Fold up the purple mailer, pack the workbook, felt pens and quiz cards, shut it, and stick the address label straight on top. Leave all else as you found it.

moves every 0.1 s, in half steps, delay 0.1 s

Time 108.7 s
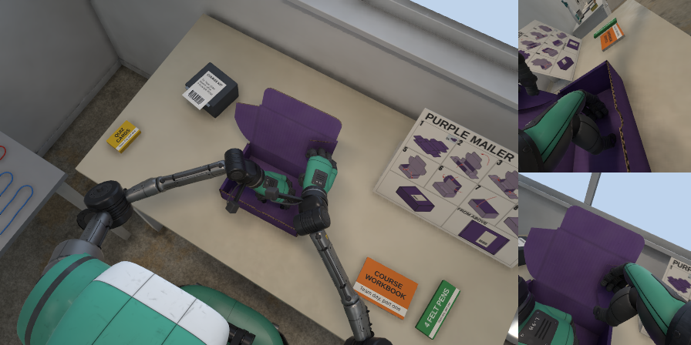C569 R528757358490589545543463583039t515519624i521574625m504572624r487575621l473576609e556755244 L507793342500600500403500526040t515481624i520426625m504427625r488425621l473424609e404754331

R503504508500502500500m500505501 Lt500493500
R503502463502492502500m500505501e522496456 Li500503500
R506500426502486502500m500505501e539490420 Lt500494500
R507500406503482504500 Lt500495500i500502500
R504500402503480504500 Lt500496500m500499500
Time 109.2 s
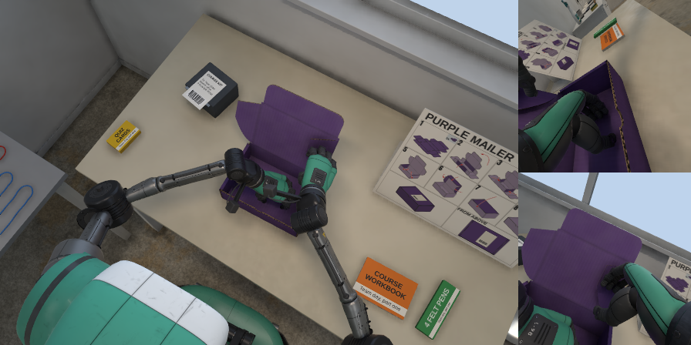C569 R528757354490589545542462582041t515519624i521574625m504576626r487575621l473576609e558754240 L507793342500600500403500526039t515481624i521426625m504427625r488425621l473424609e404754331

R502498403503480504500m500499500 Lt500497500
R509498408503482504500m500497499 Li501501500
R540500430500488502500 Lt500497500
R566502454m500498500 Lt500496500
R553502478 Lt500495500i500502500
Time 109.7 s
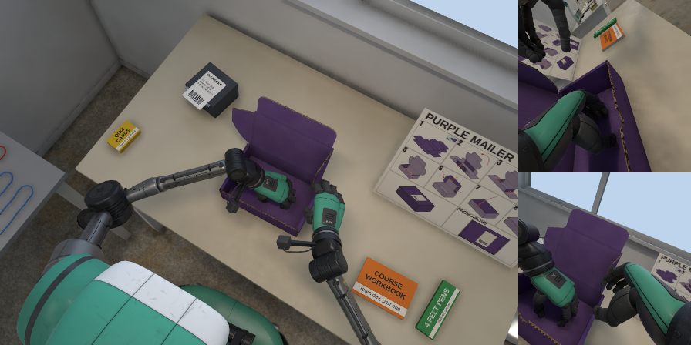C569 R531756331482587546531460586040t515519624i521574625m504575625r487575621l473576609e567744213 L507793342500600500403500526040t515481624i521426625m504426625r488425621l473424609e404754331

R523502495
Lt500494499m500501500
hold
L496528501
R490508499497492496500 L496498501
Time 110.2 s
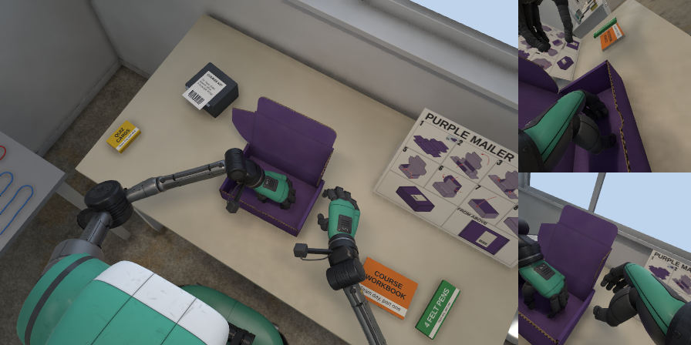C569 R537756328482587546530461587040t515519624i521574625m504575626r487575621l473576609e569738207 L507793342500600500403500526040t515481624i521426625m504427625r488425621l473424609e404754331

R473520498495478491500 L493454497t500493500i500503500
R461526496492468485500 L495408497
R457524494490466485500 L493382497500500498500t499504501i500498501m500498501
R459520494490468485500 L479408511495494495500
R475512497495478491500 L478454517
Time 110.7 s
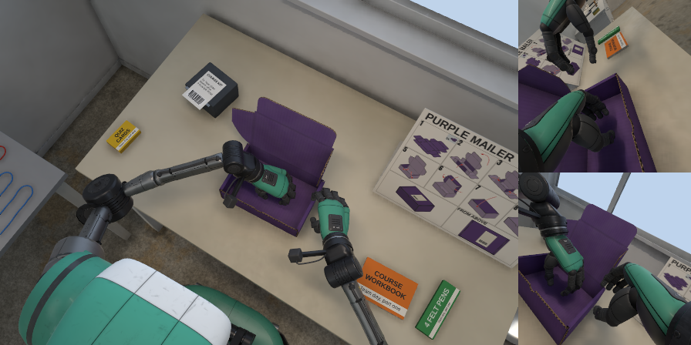C569 R531760327481591538511464593040t515519624i521574625m504575626r487575621l473576609e569738208 L506778342500600500403500526033t515476624i521428625m504427625r488425621l473424609e404749334

R490506501 L486492514495496497500i500499500
L498502502t500501500
hold
hold
R500500498
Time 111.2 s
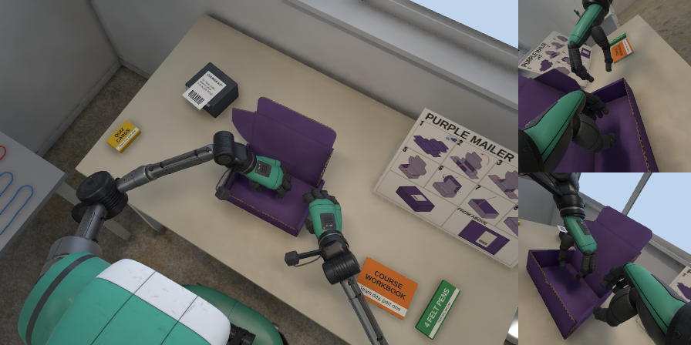C569 R528762327482592534500466594040t515519624i521574625m504575626r487575621l473576609e569738210 L503772344503600497403503523040t515480624i521426626m504426626r488425621l473424609e401748334

hold
R498500500 L498500502
R490504499498494498500 L482496517495494495500
R478508499495486495500 L459494536490486489500
R468516505492476489500 L434488548484480484500
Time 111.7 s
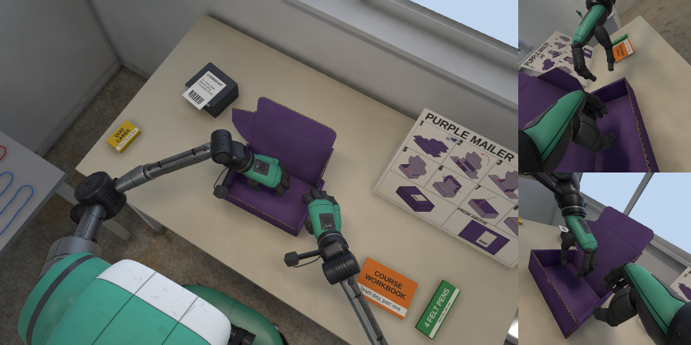C569 R527763327482593532497467594040t515519624i521574625m504575626r487575621l473576609e569738211 L501772345505600496402506520040t515480624i521426626m504426626r488425621l473424609e400748334

R464522513490470487500 L422482550479474483500
R461528524488466486500 L416476547477472481500
R462532532488466486500 L414474545475472483500
R459536538488464486500 L415480555475472481500
R456538543488464486500 L417486569475472479500
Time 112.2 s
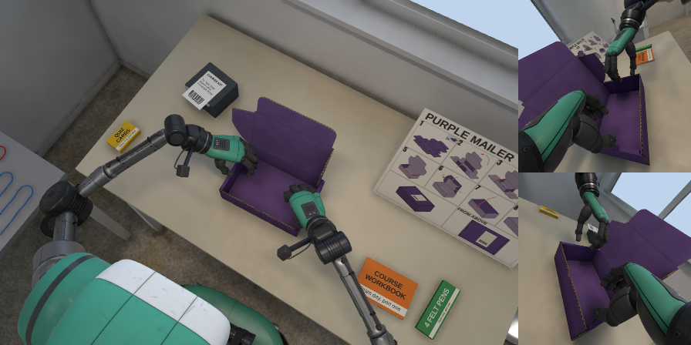C569 R518769331486597519468477592040t515519624i521574625m504575626r487575621l473576609e568744223 L482766357523595481403523495040t515480624i521426626m504426626r488425621l472424609e379750329

R452542545488466486500 L423496586477474479500
R452546547490466485500 L433502599478476477500
R452550545490466487500 L452510604480476475500
R452548543490466487500 L472514603480476475500
R455548537490468487500 L499516593480474475500
